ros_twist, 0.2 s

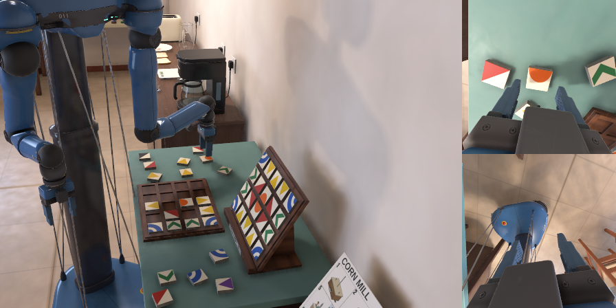R 220 -222 132, 0 0 -100, 0 -100 0, 66. L 56 519 57, 0 -1 -100, 94 -33 1, 66. Base. Camera 1469 -650 1059, -64 60 -49, 67 74 4

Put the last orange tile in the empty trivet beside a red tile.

right_twist: {linear: {x: 0.000, y: 0.000, z: 0.000}, angular: {x: 0.00, y: 0.00, z: 0.00}}
right_gripper: {position: 0.066}
left_twist: {linear: {x: -0.002, y: 0.003, z: -0.041}, angular: {x: 0.00, y: 0.00, z: 0.00}}
left_gripper: {position: 0.066}
cmd_vel: {linear: {x: 0.000, y: 0.000}, angular: {z: 0.00}}
